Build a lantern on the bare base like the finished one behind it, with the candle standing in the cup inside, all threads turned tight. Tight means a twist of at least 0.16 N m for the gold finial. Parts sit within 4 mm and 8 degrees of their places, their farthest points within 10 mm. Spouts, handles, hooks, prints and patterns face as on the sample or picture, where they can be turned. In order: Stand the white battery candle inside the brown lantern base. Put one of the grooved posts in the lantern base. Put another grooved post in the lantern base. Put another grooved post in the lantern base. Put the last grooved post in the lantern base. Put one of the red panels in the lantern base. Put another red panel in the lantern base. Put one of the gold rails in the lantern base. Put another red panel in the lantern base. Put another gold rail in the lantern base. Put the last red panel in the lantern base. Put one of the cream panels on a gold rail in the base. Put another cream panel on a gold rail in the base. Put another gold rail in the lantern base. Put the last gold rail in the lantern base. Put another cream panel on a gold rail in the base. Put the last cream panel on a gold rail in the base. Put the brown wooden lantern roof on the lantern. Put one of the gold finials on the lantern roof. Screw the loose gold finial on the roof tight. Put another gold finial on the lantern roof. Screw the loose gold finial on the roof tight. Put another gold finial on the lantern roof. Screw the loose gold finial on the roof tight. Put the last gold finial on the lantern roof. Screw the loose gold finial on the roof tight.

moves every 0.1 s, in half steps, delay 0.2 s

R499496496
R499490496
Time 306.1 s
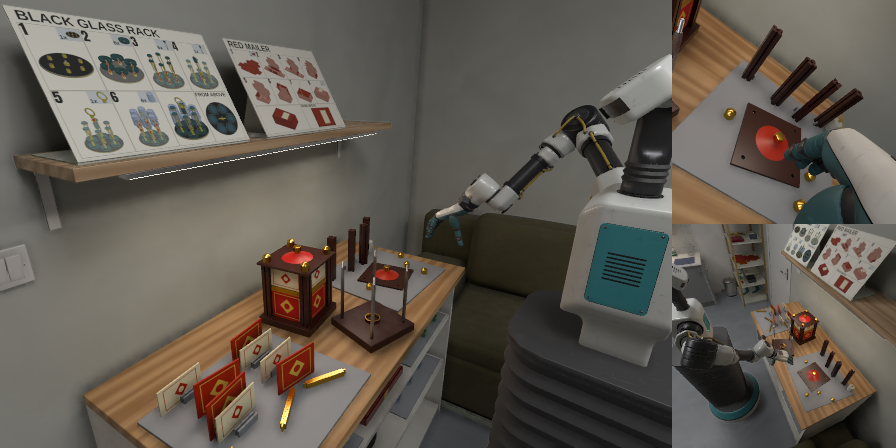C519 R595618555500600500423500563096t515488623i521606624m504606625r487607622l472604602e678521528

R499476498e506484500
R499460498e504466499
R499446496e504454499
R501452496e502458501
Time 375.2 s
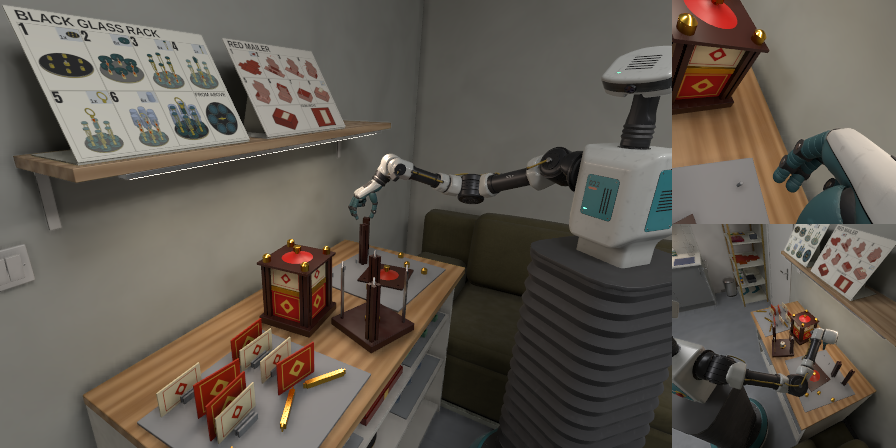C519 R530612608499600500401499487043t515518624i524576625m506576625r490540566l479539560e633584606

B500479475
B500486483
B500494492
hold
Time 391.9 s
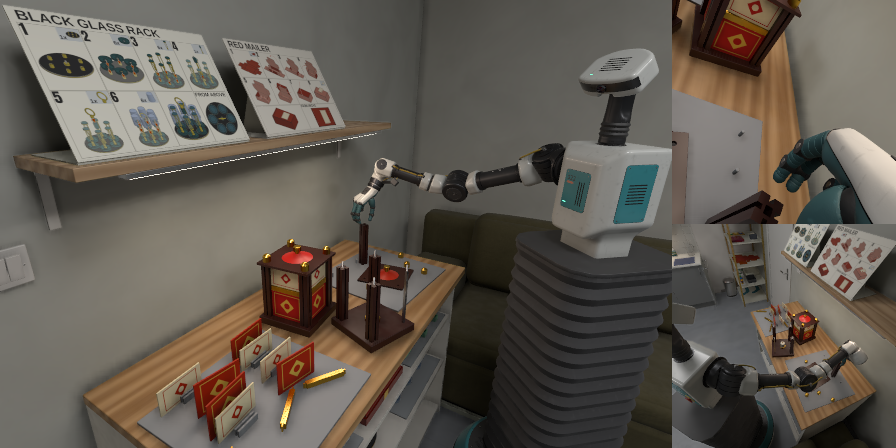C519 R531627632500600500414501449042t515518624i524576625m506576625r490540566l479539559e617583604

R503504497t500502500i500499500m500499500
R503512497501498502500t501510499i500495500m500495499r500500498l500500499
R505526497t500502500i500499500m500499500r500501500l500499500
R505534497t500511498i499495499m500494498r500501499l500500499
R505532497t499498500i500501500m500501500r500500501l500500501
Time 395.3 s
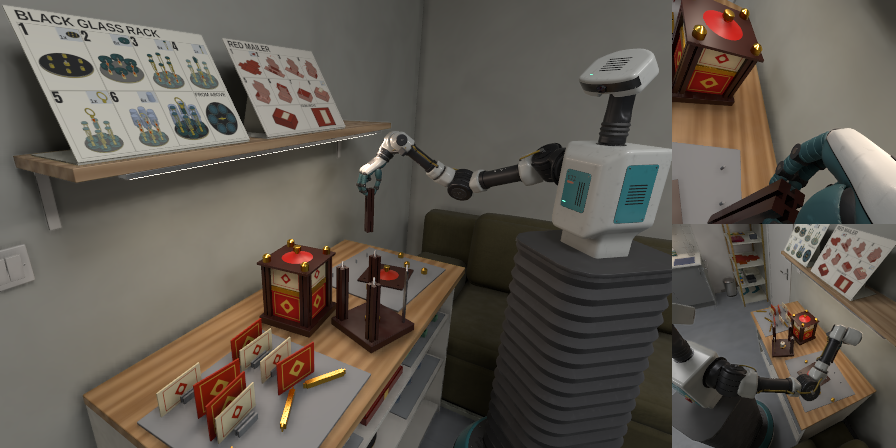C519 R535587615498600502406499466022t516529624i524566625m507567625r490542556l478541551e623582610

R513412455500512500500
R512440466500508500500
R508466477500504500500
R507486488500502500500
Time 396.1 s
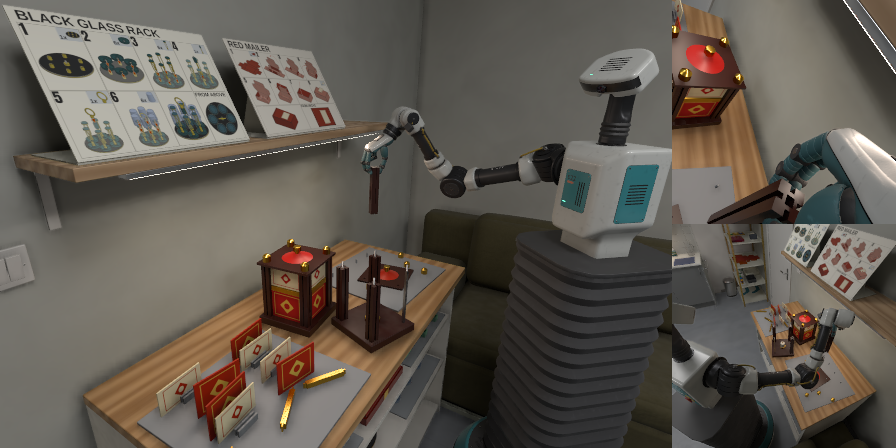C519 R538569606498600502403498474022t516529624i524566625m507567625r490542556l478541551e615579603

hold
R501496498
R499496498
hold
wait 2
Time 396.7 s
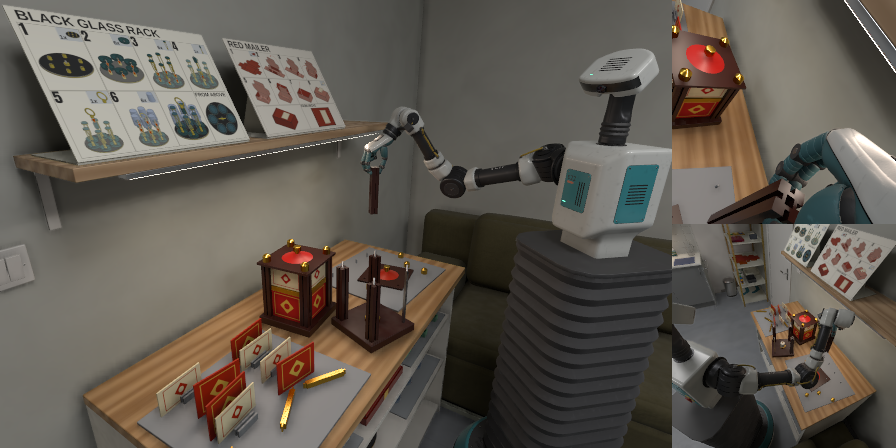C519 R537569606498600502403498474022t516529624i524566625m507567625r490542556l478541551e614579603

hold
B496505506
B490513518
B483521530
R511490489 B477529541
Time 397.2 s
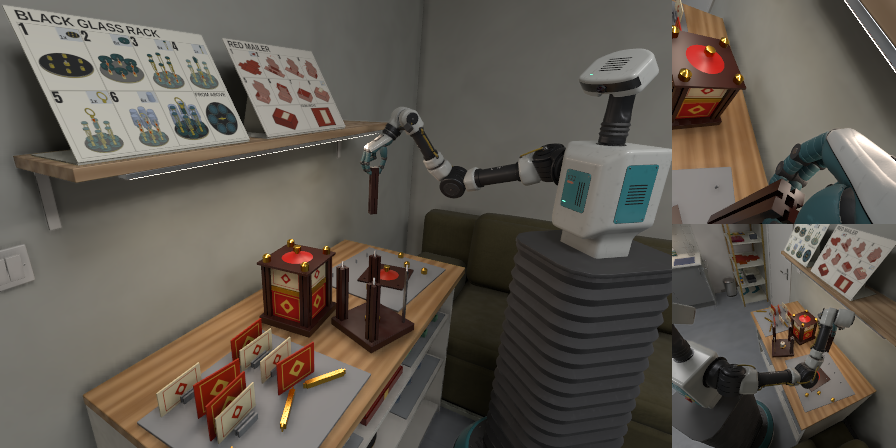C519 R536570604498600502404499473022t516529624i524566625m507567625r490542556l478541551e615579599

B472535549
B468539555
B466541559
B465542560
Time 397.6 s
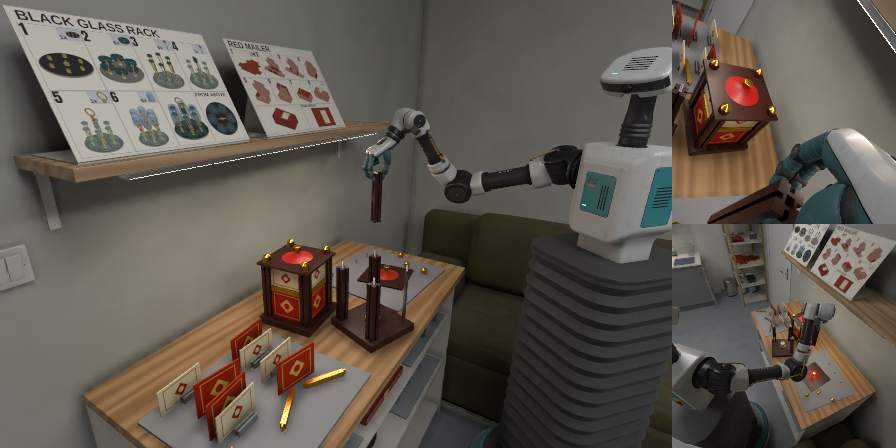C519 R539569571497600502408498461022t516529624i524566625m507567625r490542556l478541551e617579577

B466540558
B470536552
B475531544
B480525535
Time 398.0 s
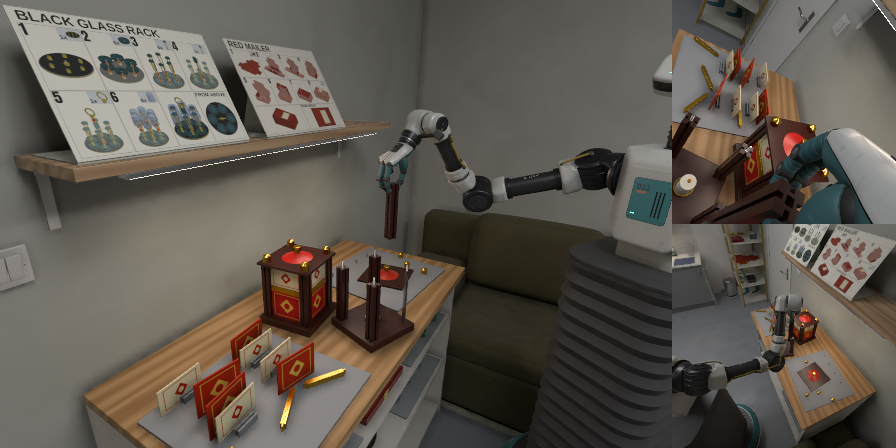C519 R549569531497600501416498445022t516529624i524566625m507567625r490542556l478541551e624578550

Ri497487496m499488496r500501500l500501500 B487517524
B494507511
hold
hold
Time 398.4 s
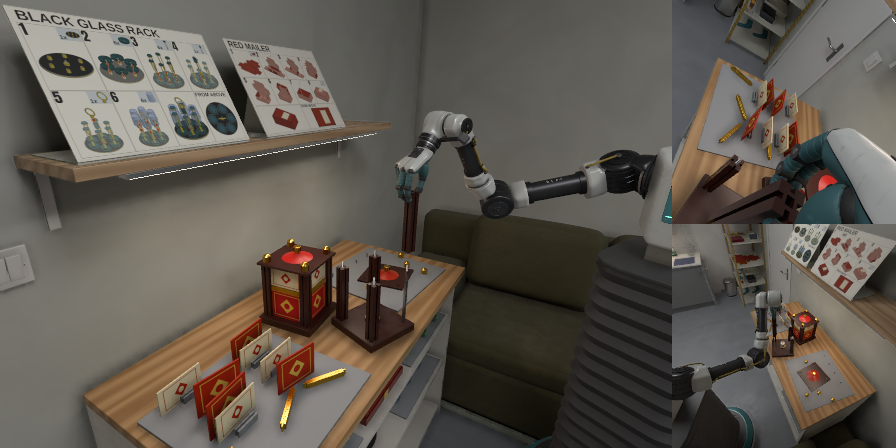C519 R557569510497600501422498438022t516530624i523567625m506567625r490543556l478542551e628578539

hold
hold
hold
hold
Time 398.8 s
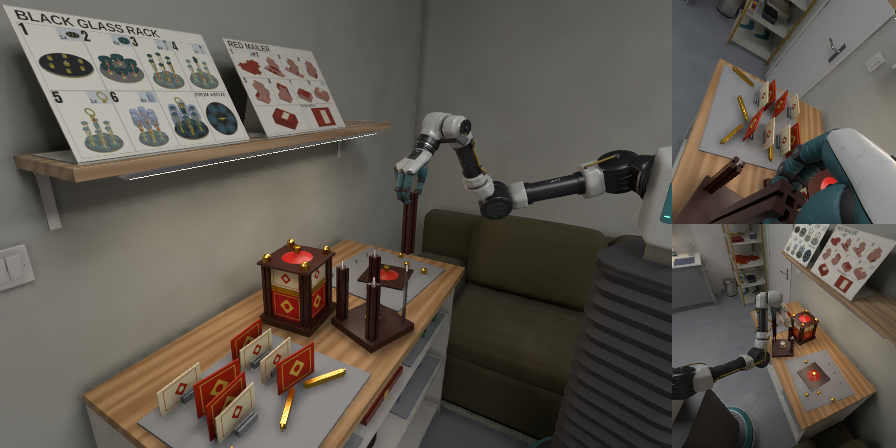C519 R555570511498600501422499438022t516530624i523567625m506567625r490543556l478542551e628579539

hold
hold
Rt501524491
hold
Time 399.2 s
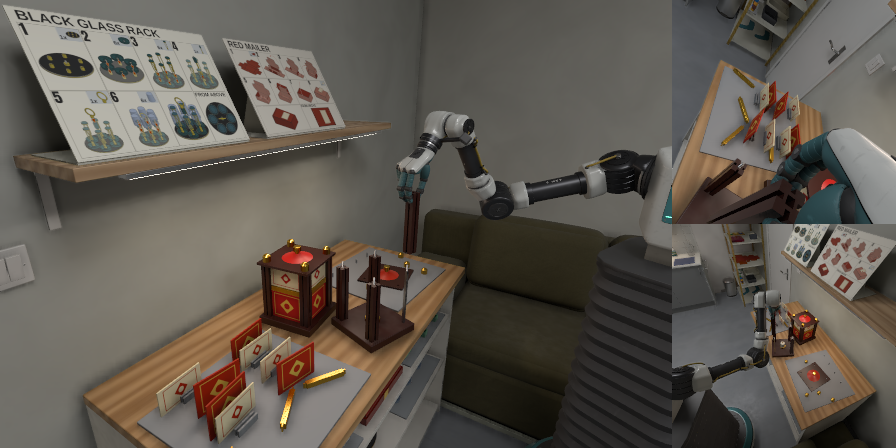C519 R556569510497600501422498438022t516530624i523567625m506567625r490543556l478542551e628579539

hold
R505498497
R505504497
R503516497
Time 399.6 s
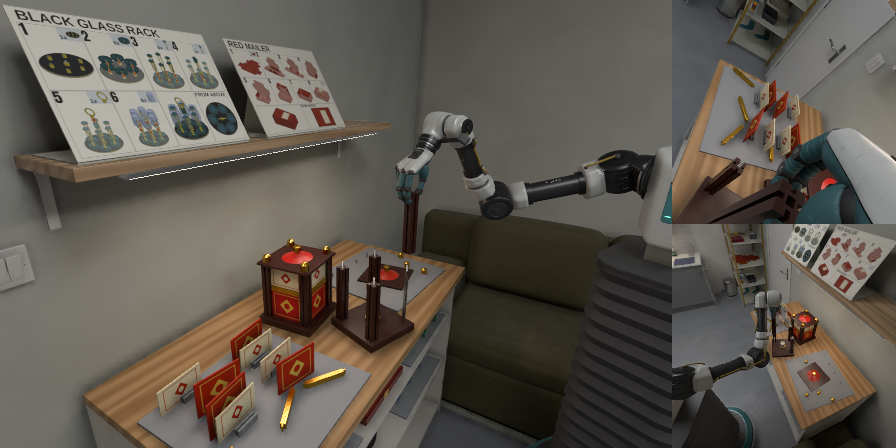C519 R556569510497600501422498438022t515530624i523567625m506567625r490543556l478542551e628579539

R502528499
R502530499
R502522499
R504508499
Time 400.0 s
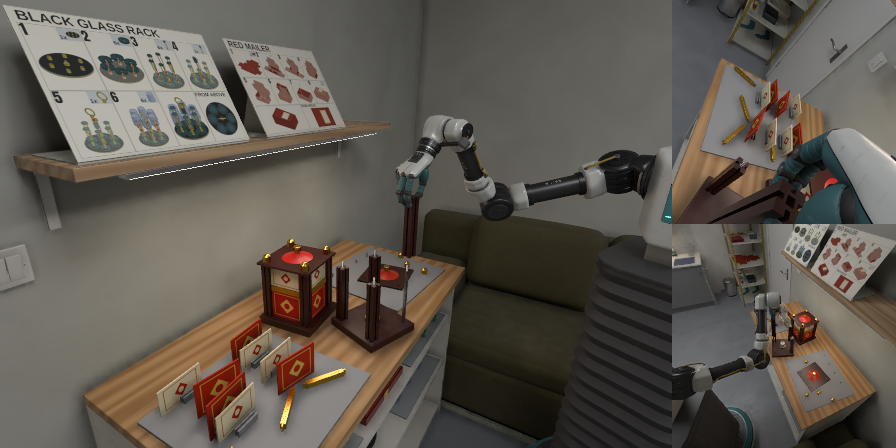C519 R555574510497600501422498438022t515530624i523567625m506567625r490543556l478542551e630581542

hold
hold
hold
R504500499
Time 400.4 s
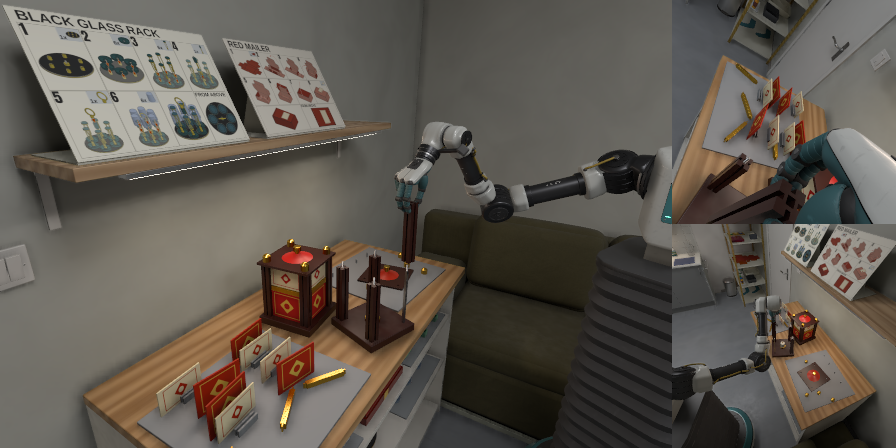C519 R555576510497600501422498438022t515530624i523567625m506567625r490543556l478542551e631582543

R503506497502498501500
R503508497
R503508497
R504510499
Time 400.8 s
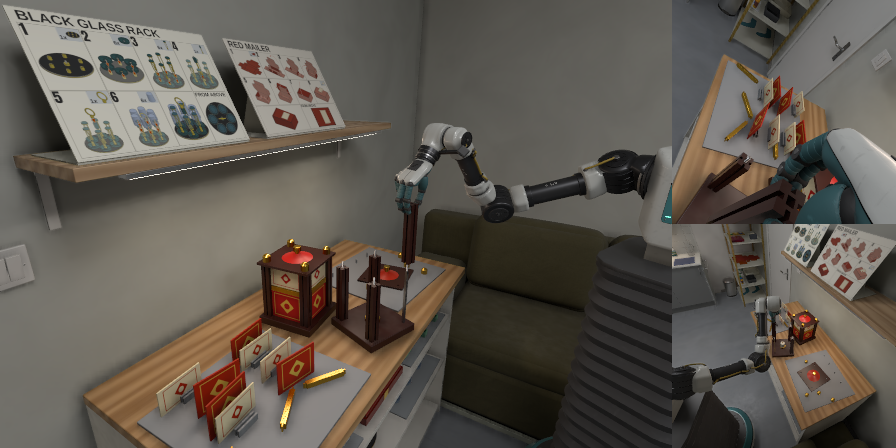C519 R555578510497600502422499437022t515530624i523567625m506567625r490543556l478542551e631583543

R504512499
R504514499
R504514499
R504512499
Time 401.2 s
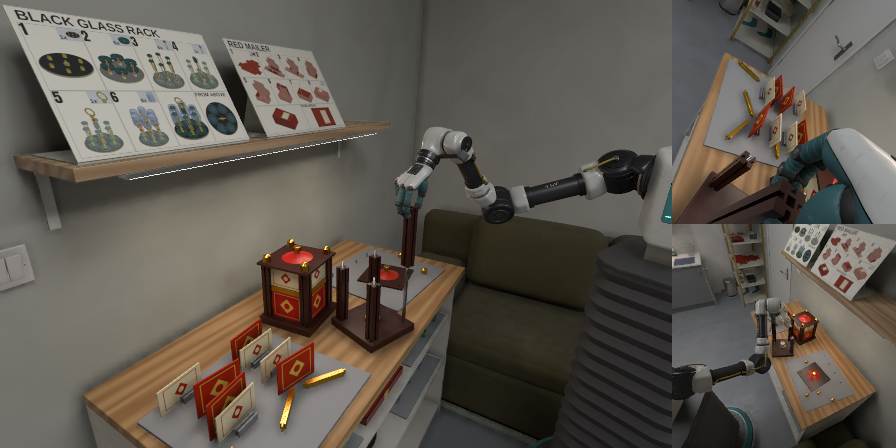C519 R556581510496600502422498437022t515530624i523567625m506567625r490543556l478542551e632584544

R502506499500500500500
hold
hold
R502514499t502529488i499484495m500485494
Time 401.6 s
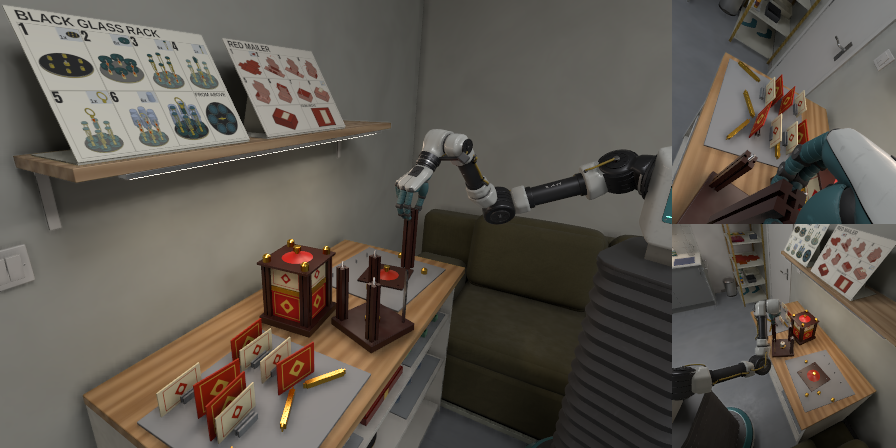C519 R556581510496600502422498437022t515530624i523567625m506567625r490543556l478542551e633585545

R502526499t502531488i499483495m500484494
R502540499t502531487
R502546499t503531487
R502552499
R502554499
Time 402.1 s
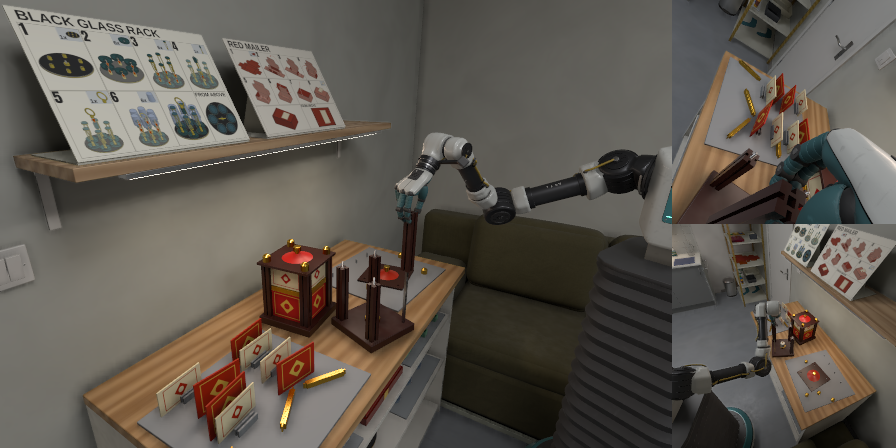C519 R556586510496600502422498437021t513530624i524565625m507567625r490543556l478542551e635587548

R501554498t506531487m498483493
R501558498
R501556498
R502554499
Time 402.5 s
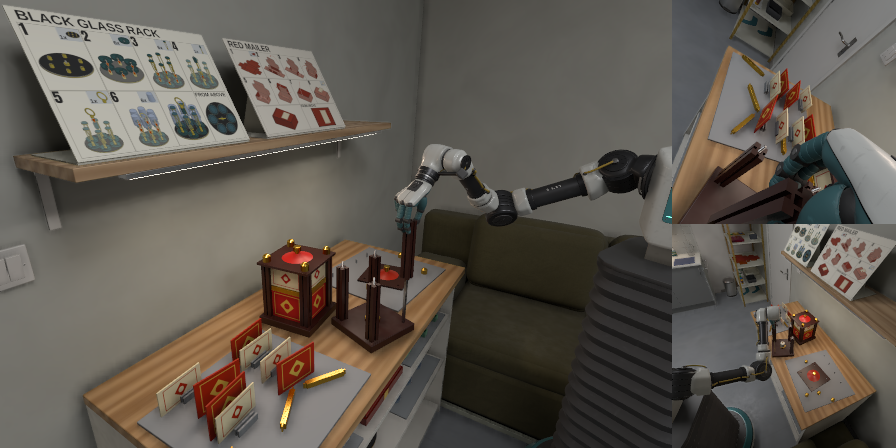C519 R556594510496600502422498437021t512530624i524566625m507567625r490543556l478542551e638590551

R502554499
R502554499
R502554499t507531487i497483494
R502554499
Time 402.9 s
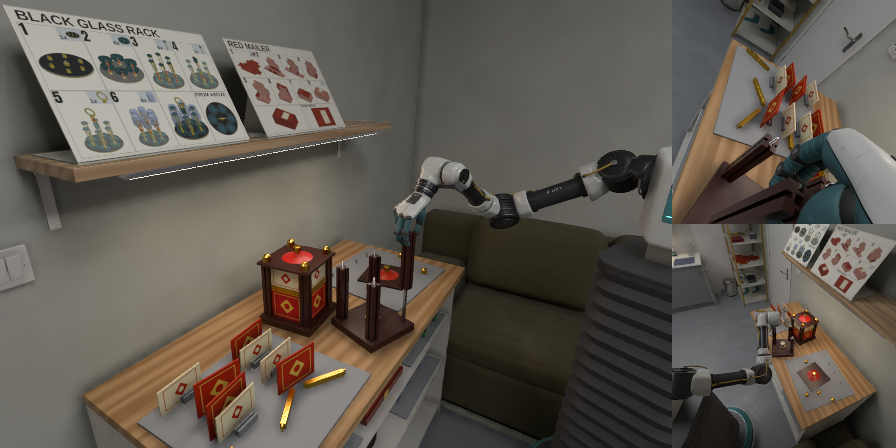C519 R556604510496600502422498437021t513530624i524566625m506567625r490543556l478542551e641593553

R500554500
R502556499
R502556499
R502556499
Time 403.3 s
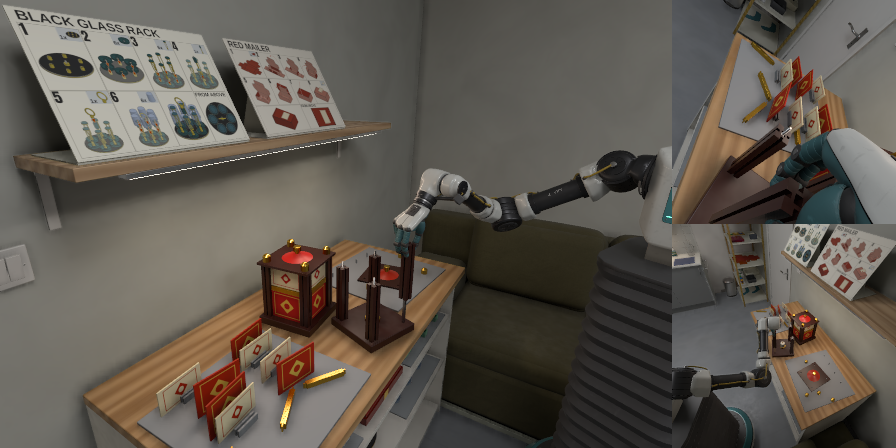C519 R556612510496600502422498437021t514530624i523566625m506566625r490543556l478542551e644596553

R502556499
R502554499t507532487
R502550499
R502544499
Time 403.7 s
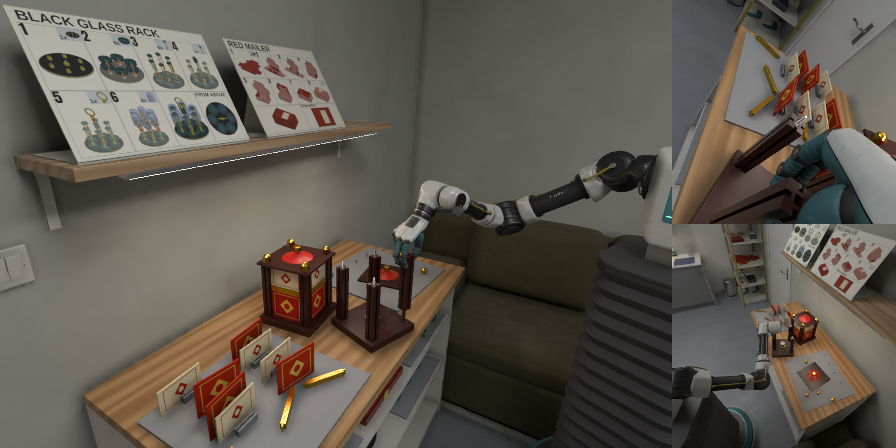C519 R556622510496600502422498437021t514530624i523566625m506566625r490543556l478542551e646600553

R502538499
R502534499
R502530499
R502528499
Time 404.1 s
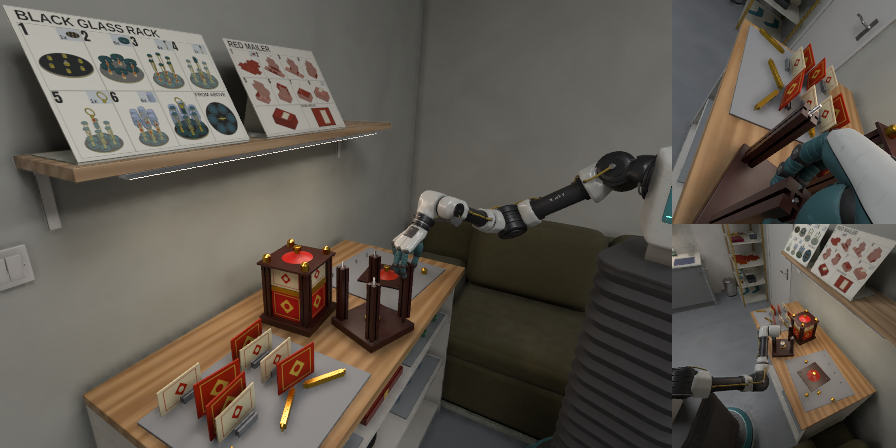C519 R556628510496600502422498437021t516529624i523566625m506565625r490543556l478542551e648602552

R502520499
Rt504532486m500486494
hold
hold
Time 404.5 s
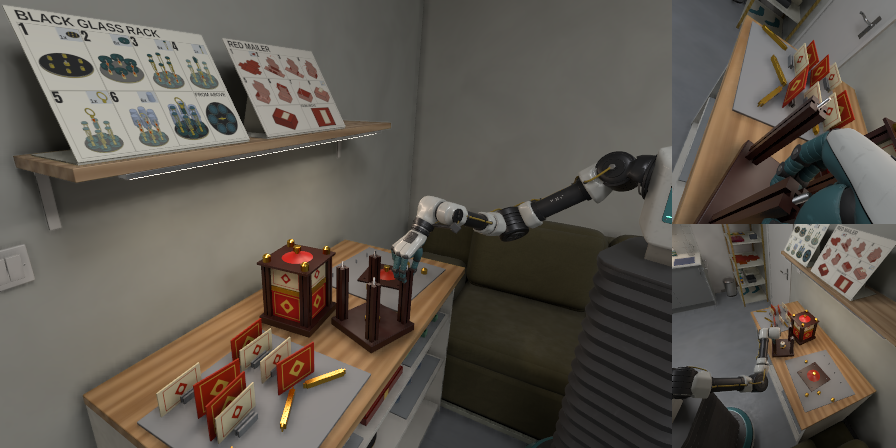C519 R556632510496600502422498437021t516529624i523566625m506565625r490543556l478542551e648603551

R504510499
R504514499
R502520499
R502522499
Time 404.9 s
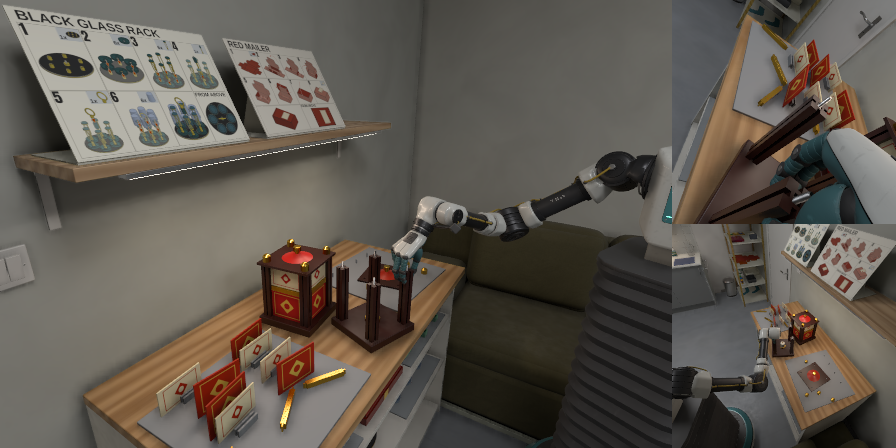C519 R556632510496600502422498437021t516530624i523566625m507566625r490543556l478542551e649603551

hold
R502520499
hold
hold
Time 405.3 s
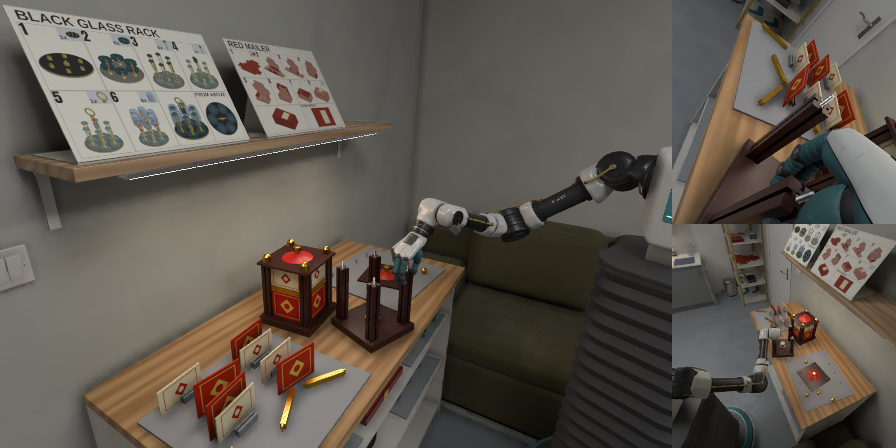C519 R556633510495600502422497437021t516530624i523566625m507566625r490543556l478542551e649604551

hold
R504512499501498498500t502532487m499486495
R504506499501494498500
R502502499501492498500
R502498499499492498500t502524491i499487496m499489496
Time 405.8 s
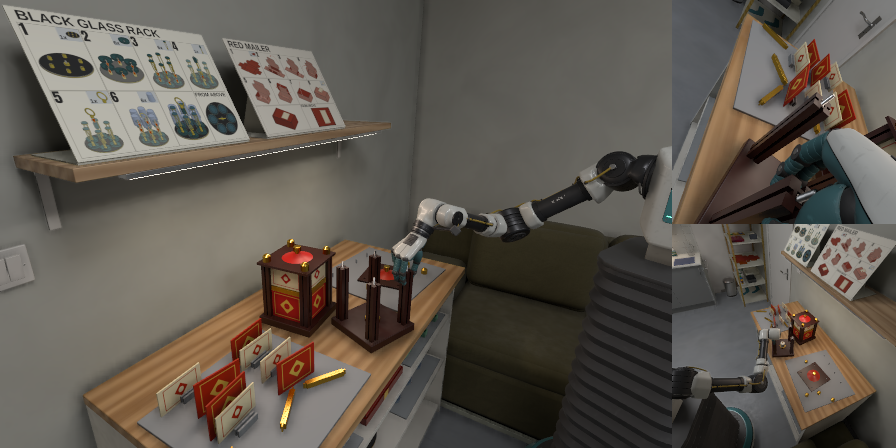C519 R556633510495600502423498436021t516530624i523566625m507566625r490543556l478542551e649603551

Rt500509498i500495499m500496499
R504498499t500499500i500501500m500501500
Rt500497500i500503500m500503500
Rt500496500i500505500m500505500
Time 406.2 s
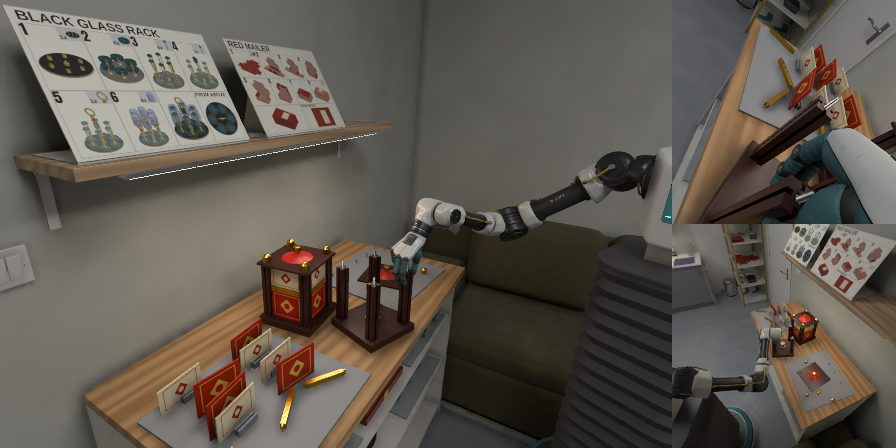C519 R555633510496600501426498433023t517528624i524567625m507566625r490543556l478542551e648603552

Rt499491500i500508500m500508500r500498503l501498502
Rt499493500i500505500m500505500r500499503l500499503
Rt499496500i500501500r500498507l501498505
Rr500500504l500499503
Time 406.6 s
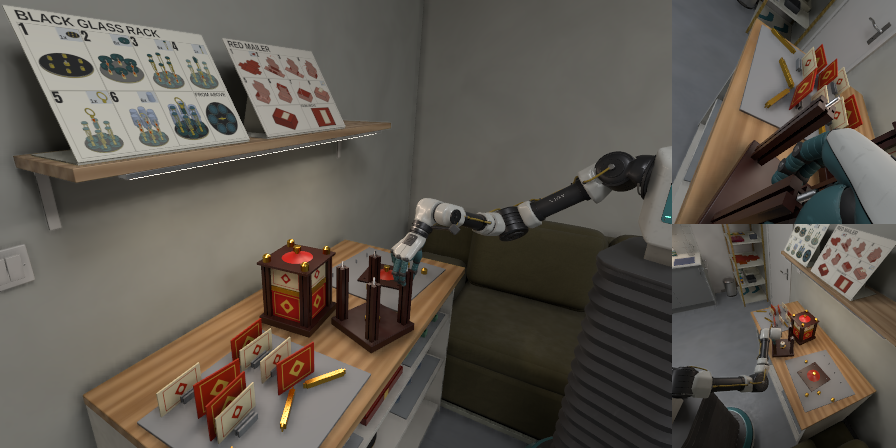C519 R556633510496600501426498433037t516522624i524574625m507573625r490542557l478541552e648603552

Rr500500503l501498503
Rr500500502l501499503
Rr500500502
R502494499r500500502
R502484499r500500502l500500501
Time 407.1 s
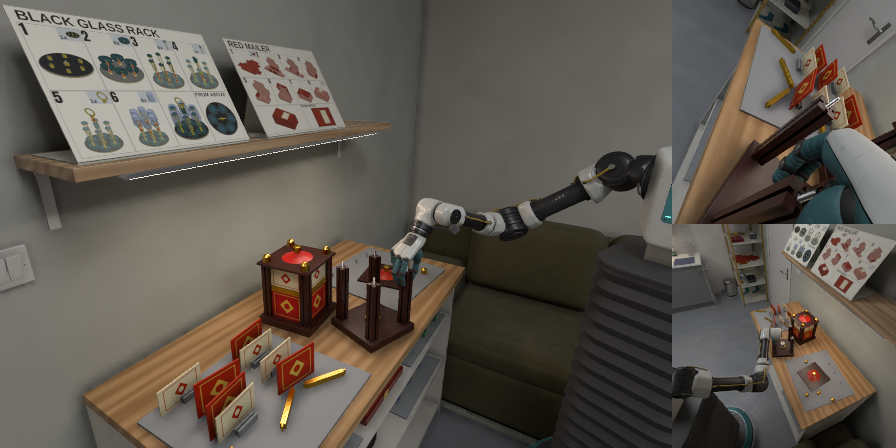C519 R556633510496600501426498433039t515520624i524574625m506574625r490541564l479539558e648603552

R502472499
R502450499r500499501
R503430495500502500500
R496414478500510500500
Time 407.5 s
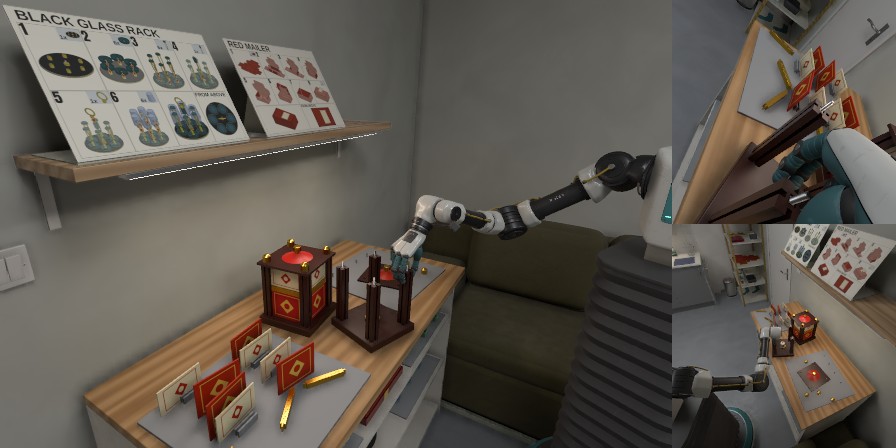C519 R556629510496600501426498433039t515520624i524574625m506574625r490541566l479539559e647601552

R487410458500522500500t500506500i500494500m500494500
R476418434499532498500t500503500i500496500m500496500
R470428419499536498500t500509499i500496499m500496499r500500499l500501499
R467434409499538498500t500503500i500496500m500496500r500500501l500501501
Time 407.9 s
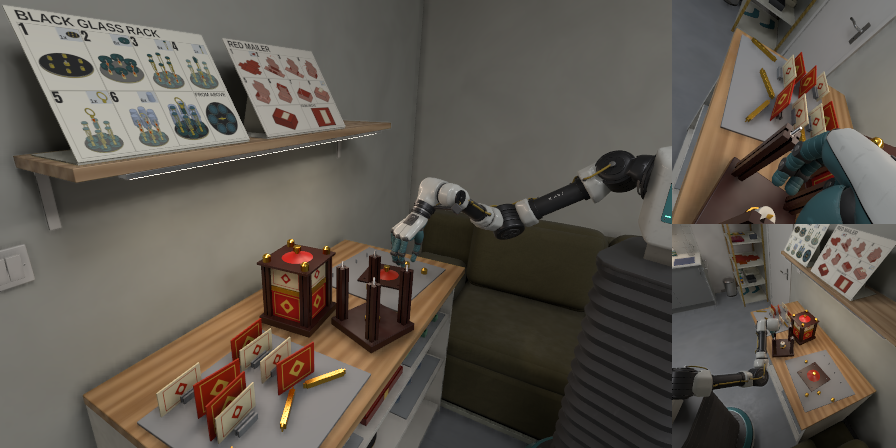C519 R553612503497600501418498443031t515523624i524570625m506570625r490540566l479539559e641600541

R469438409501540498500t500503500i500496500m500495500r500500501
R469440409499540498500t500502501
R469442407500540500500i500496500m500496500
R467444407500540500500t499504500
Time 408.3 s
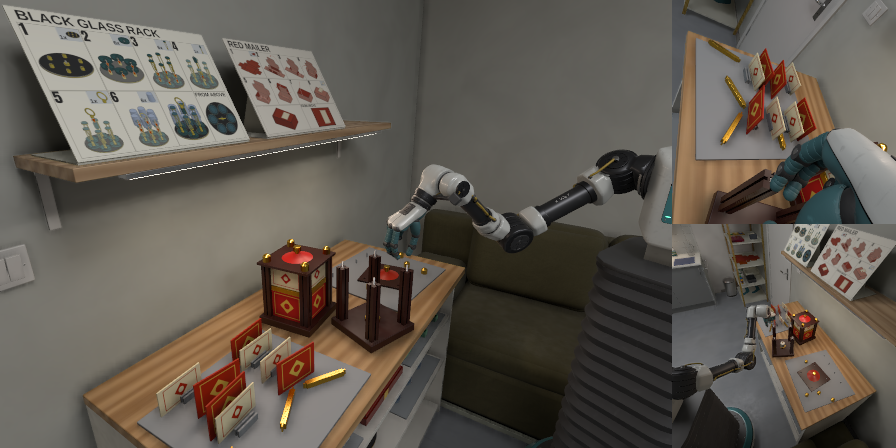C519 R546600485499600501406500467023t516527624i523565625m506565625r490540567l478539560e633596511

R469448407500540500500t500508498i500496499m500496499r500500499l501500499
R471458415500534500500t501520493i499491497m499491496r500500497l501500497
R476470426500528500500t500504499i500498499m500498499r500500499l500500499
R484484448501520502500t501506498i499497499m500497499r500500498l500500498
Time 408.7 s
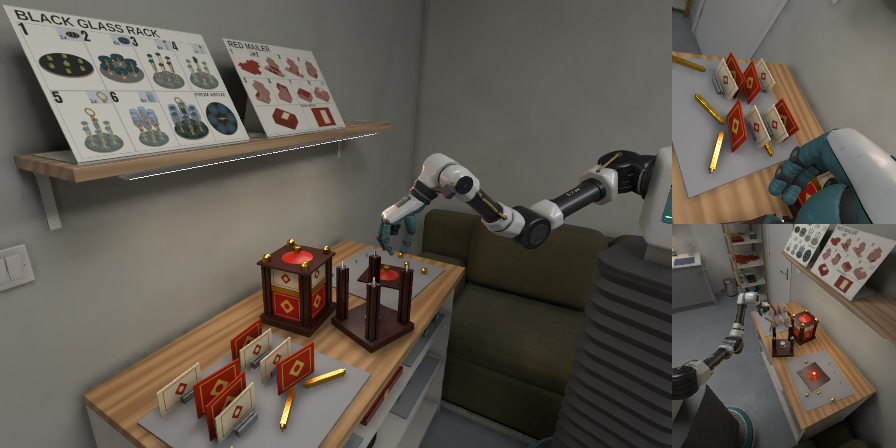C519 R539591468501600500400501493007t516537622i523559624m506559624r490540565l479540559e630580488

R492496469501514502500t499489504i501505502m500505503r500500501l500500501
R498502486m500504502
hold
Rr500500501l500500501
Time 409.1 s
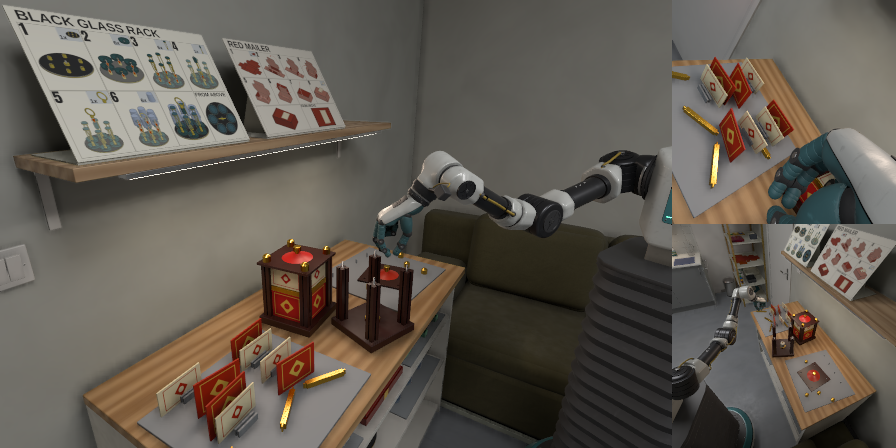C519 R536589460501600501400501503012t515534624i524561625m506561625r490540565l479539559e631572481

hold
hold
B501500500
R504496499 B503501499
B506502497
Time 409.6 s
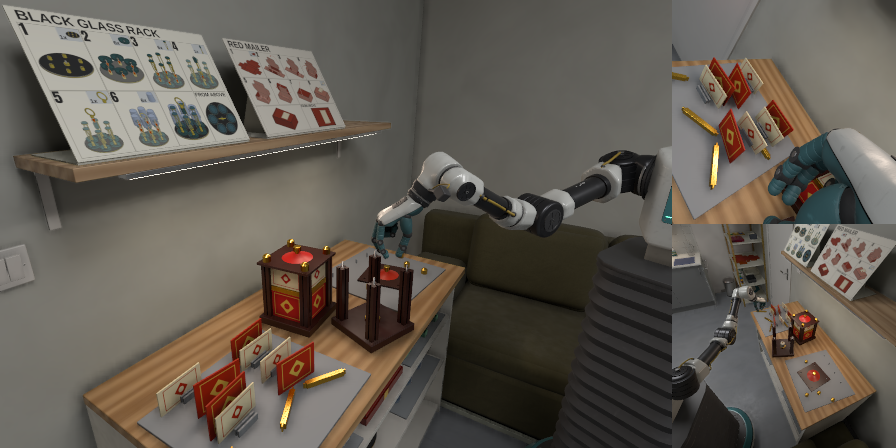C519 R536590460500600500400500503016t515531625i524562625m506562625r490540566l478539559e631572481

B509504495
B513505493
B516505492
B519506491
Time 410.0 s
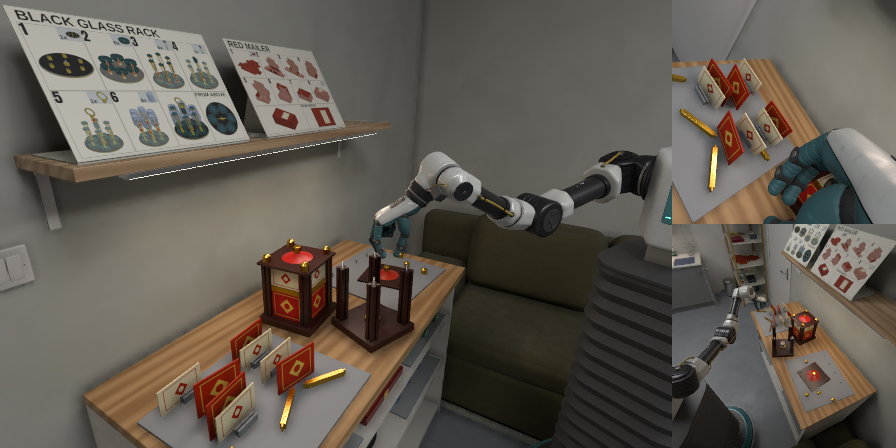C519 R533590459500600500400500505016t515531625i524562625m506562625r490540566l478539559e628572479

B522508490
B525509488
B527509486
B530510485
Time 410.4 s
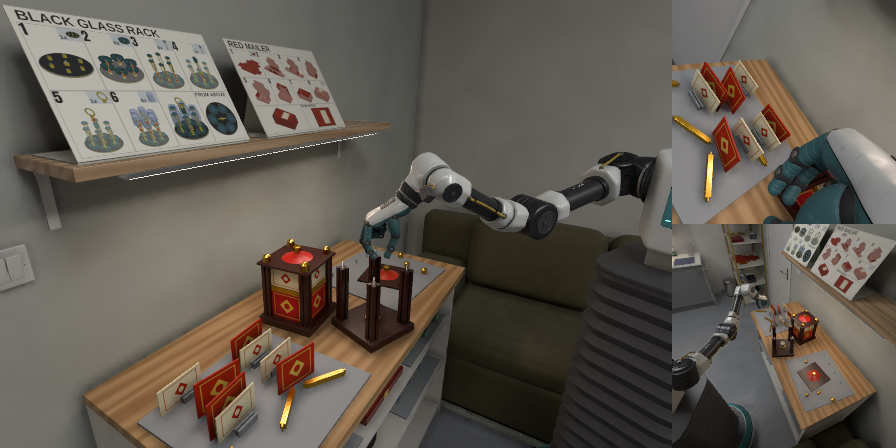C519 R526590458500600500400500508016t515531625i524562625m506562625r490540566l478539559e622572475

B532511484
B535512483
B537512482
B539513481
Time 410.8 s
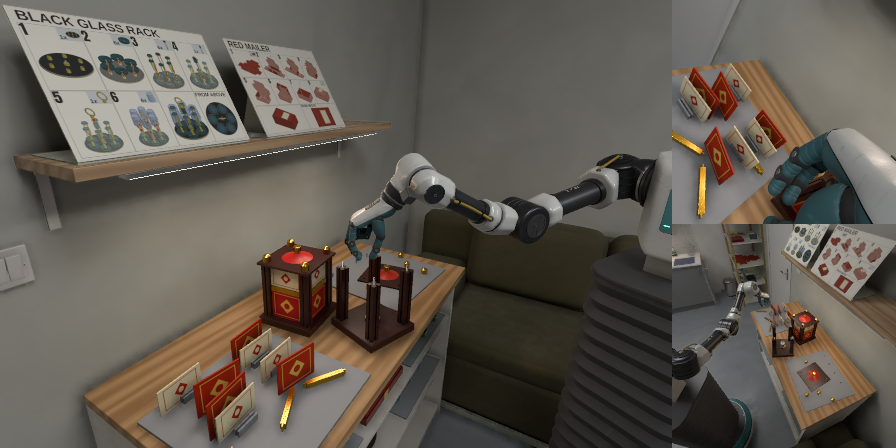C519 R517590456500600500401500513016t515531625i524562625m506562625r490540566l478539559e613572468

B541513480
B543514479
B544515479
B545515478
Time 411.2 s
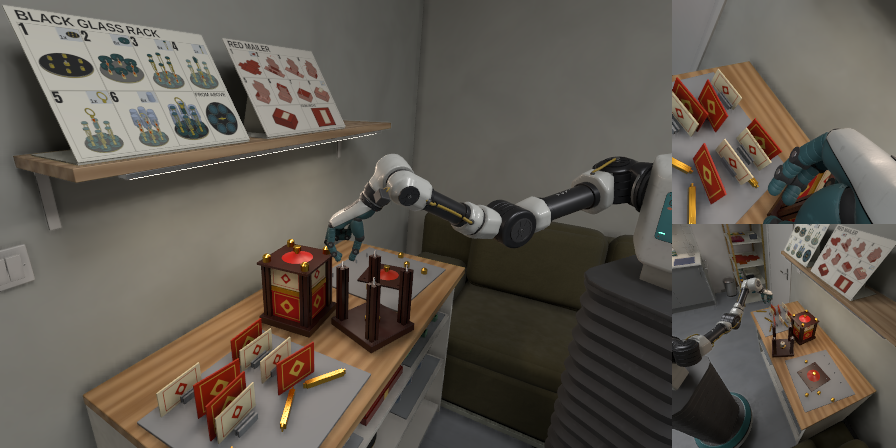C519 R504589455500600500402500519016t515531625i524562625m506562625r490540566l478539559e601572461

B546515478
B547516477
B548516477
B549516476
